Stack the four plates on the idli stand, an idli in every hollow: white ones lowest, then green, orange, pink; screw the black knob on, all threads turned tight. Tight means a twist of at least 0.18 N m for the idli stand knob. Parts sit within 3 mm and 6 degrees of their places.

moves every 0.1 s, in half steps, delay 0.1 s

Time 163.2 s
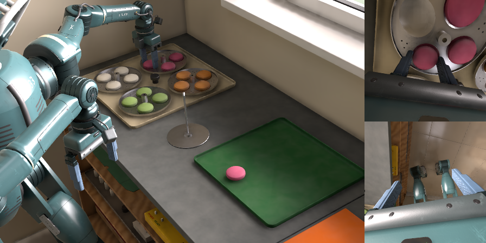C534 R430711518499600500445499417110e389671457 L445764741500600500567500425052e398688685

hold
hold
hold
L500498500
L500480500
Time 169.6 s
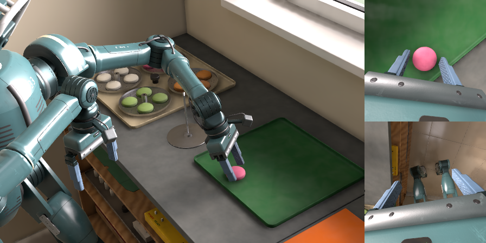C534 R430711518500600500445499417110e389671457 L512762572532594487462500407064e463702648

hold
hold
L500500500500500500486
hold
hold
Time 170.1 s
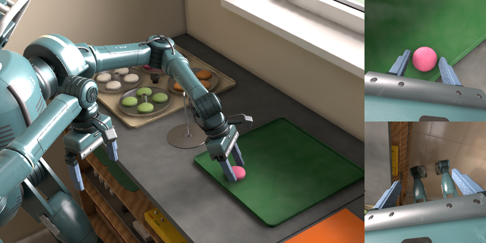C534 R430711518500600500445499417110e389671457 L512762572532594487462500407057e463702648

hold
L499490502
L499468504
L496450514498498499500
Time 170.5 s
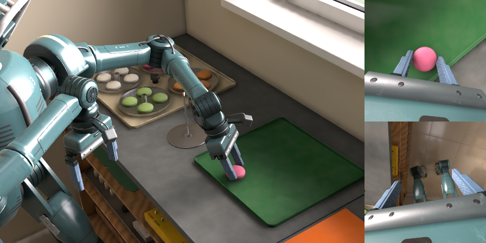C534 R430711518499600500445499417110e389671457 L512760573531594487462500407052e463702648

L488444536500490500500
L480446565500480500500
L474456586500472500500
L471466600500470500500
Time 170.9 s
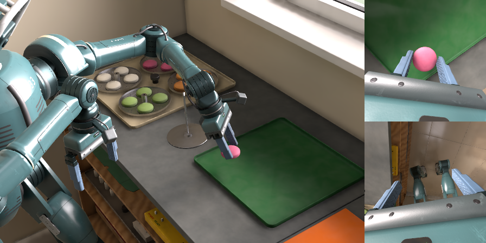C534 R430711518499600500445500417110e389671457 L508748586534594491476499403052e456694659

L470470604500468500500
L468470603502468501500
L468470603502468501500
L468472603500466500500
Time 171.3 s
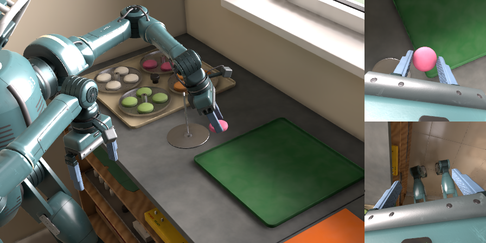C534 R430711518499600500445500417110e389671457 L501741609535594500500500400052e441683672

L468476601500468500500
L468484601499472502500
L467492605499472502500e415462529
L469500606502472501500
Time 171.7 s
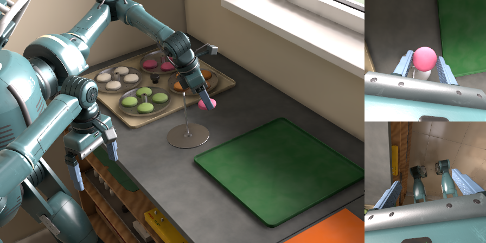C534 R430711518499600500445500417110e389671457 L494738632533594507524499403052e422672680

L471504598502476501500
L470508593500474500500
L470510593500470500500
L470512593500466500500
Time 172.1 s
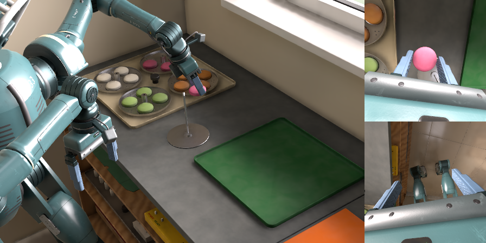C534 R430711518499600500445500417110e389671457 L487739653531594514543499410052e408666682

L469514599502466501500
L465514604502466501500e452490499
L464514608500466500500
L465514606500468500500
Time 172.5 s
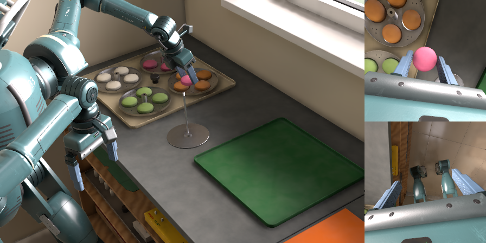C534 R430711518499600500445500417110e389671457 L480743676526594522565499424052e398663682

L464514608500468500500
L465514604500468500500
L465514606500466500500e483508502
L465514604502468501500e489512503
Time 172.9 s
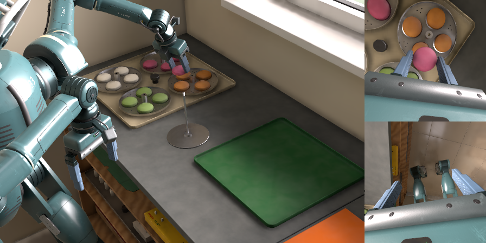C534 R430711518500600500445500417110e389671457 L472746700520594527582499443052e393663682

L463514606502468501500e495512503
L463514606500468500500
L463516606500466500500
L465516606501466498500
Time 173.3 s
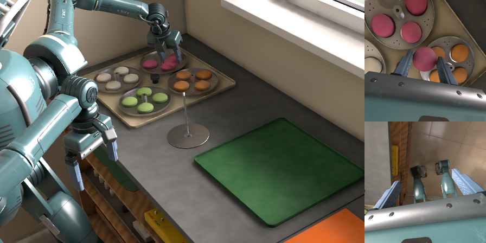C534 R430711518500600500445500417110e389671457 L464750723512594531594500465052e393667683

L465516604501468498500
L463514604500468500500e526538509
L464516602502468501500e535546510
L465516596502470501500
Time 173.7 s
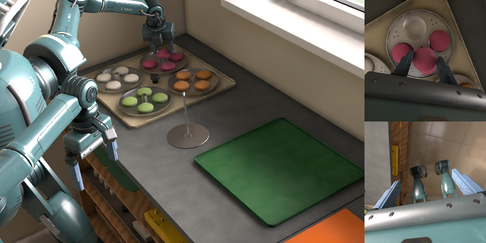C534 R430711518500600500445500417110e389671457 L457753746504594533599499490052e399675685

L472512573500476500500
L482508549500484500500
L492504523
L498500506502498501500
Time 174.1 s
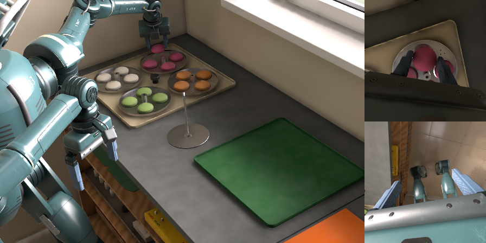C534 R430711518500600500445500417110e389671457 L453755758500594533600500502052e405681685

hold
hold
L500522500
L498540499
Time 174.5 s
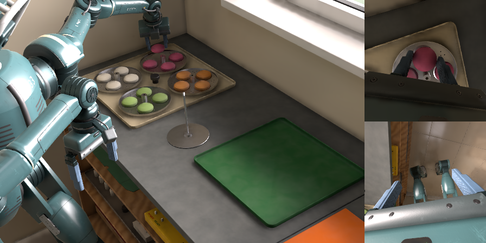C534 R430711518499600500445500417110e389671457 L453756758499594534600500503052e406681685

L500536500501500502500
L500522500
L500510500500500500500
hold
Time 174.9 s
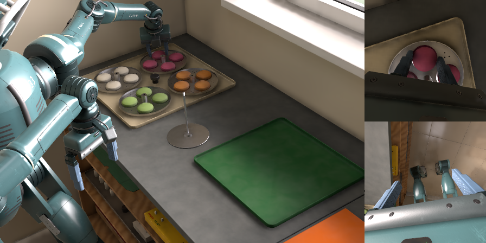C534 R430711518499600500445500417110e389671457 L453762758499594535600501503052e408685685

L500500500
hold
L500500500500500500512
hold
hold
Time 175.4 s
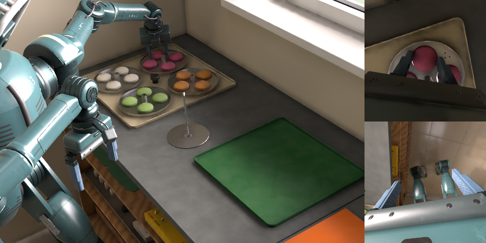C534 R430711518500600500445499417110e389671457 L452763758499594534600500503057e407685685

hold
L500496500
L502478499
L504458495
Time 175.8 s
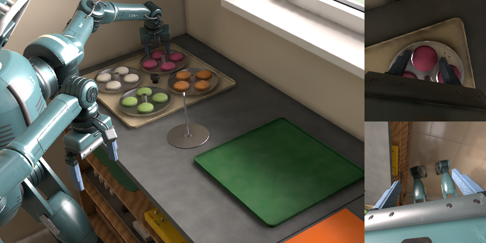C534 R430711518499600500445499417110e389671457 L453761758499594534600500503064e407684685

L516450471
L534454443e480452499
L548472424e485460496
L552492417
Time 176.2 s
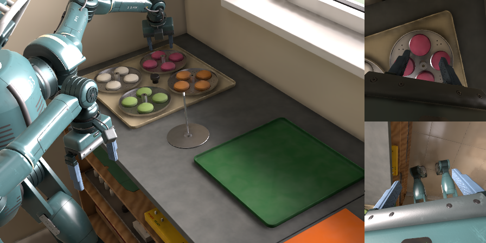C534 R430711518499600500445499417110e389671457 L457752749499594535600500503064e404676685

L553500411
L554500409
L553502411e518490497
L553502411
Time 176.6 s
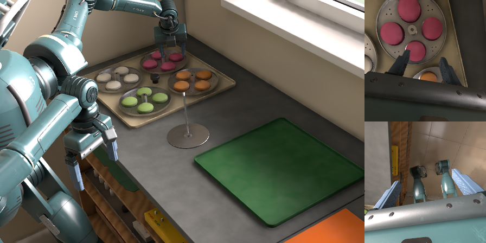C534 R430711518499600500445499417110e389671457 L470752727499594535600500503064e406669683

L551502412498500499500
L551502412
L551502412e532508496
L551502412e538516496
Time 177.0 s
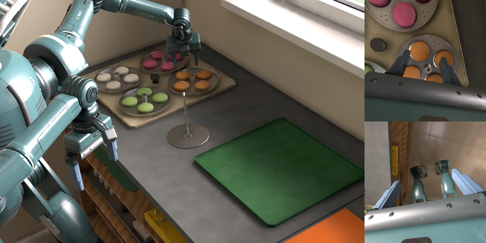C534 R430711518500600500445499417110e389671457 L481752708499594535600500503064e413669682

L551502412e543516493
L552502410e546520492
L551502412
L552502410498500501500
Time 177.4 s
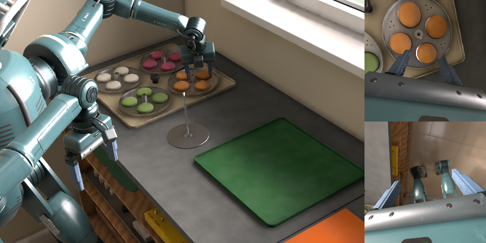C534 R430711518500600500445499417110e389671457 L491752691499594535600500503064e420672681

L552502410
L549502414
L540502430
L528502452
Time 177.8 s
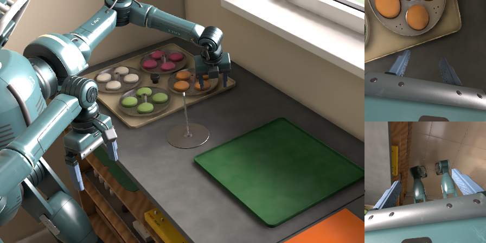C534 R430711518499600500445499417110e389671457 L503752670499594534600500503064e435679676

L513500475
L504500493
hold
hold
B500499503
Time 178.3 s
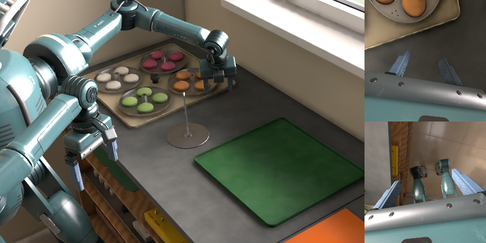C534 R430711518500600500445499417110e389671457 L505752667499594534600500503064e437681675

B499498513
B498496527
B497493540
B497491551
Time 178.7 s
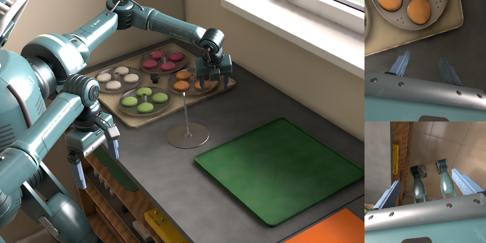C534 R432711521499600500449499414110e395671459 L498752674497594534600500508064e427681679

B497489561
B496488568
B496487572
B496487573
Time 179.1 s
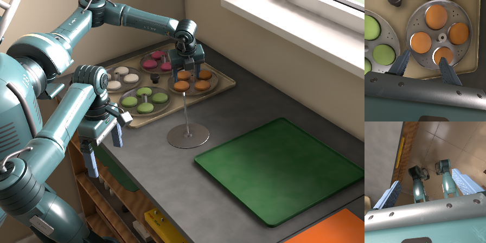C534 R435711531499600500464499407110e408671463 L475752693491594533597500525064e407681686

B496487570
B496488566
B496490559
B497492549
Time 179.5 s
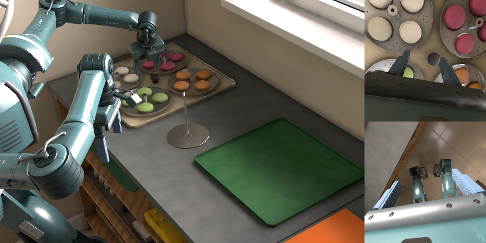C534 R436711547500600499488499401110e428671475 L436752713484594530588500547064e369681690

B498494538
B499496525
B499498512
hold
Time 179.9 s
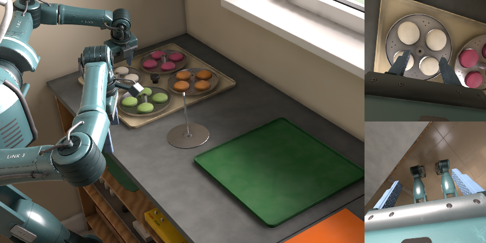C534 R436711553500600499498499400110e433671480 L419752719481594528583500556064e357681690

hold
hold
hold
hold
